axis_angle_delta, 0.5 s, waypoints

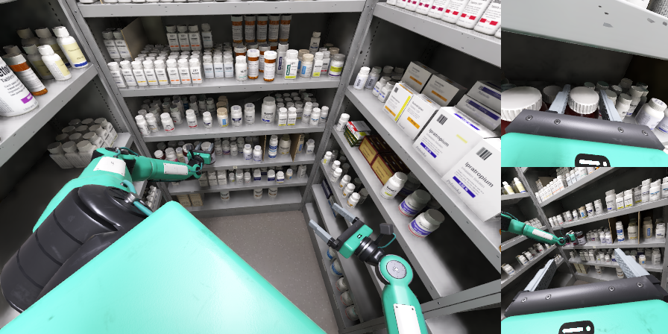R 514 79 242, 23 97 -7, 96 -24 -15, 110. L 593 752 114, 87 50 -7, 50 -87 1, 52. Camera 113 51 810, 53 44 -73, 64 -77 0

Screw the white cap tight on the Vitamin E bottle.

right position: 0.1 0.1 -0.1
left position: -0.2 -0.2 0.0; rotation: -0.11 0.33 -0.94 4.9; gripper: 7.1
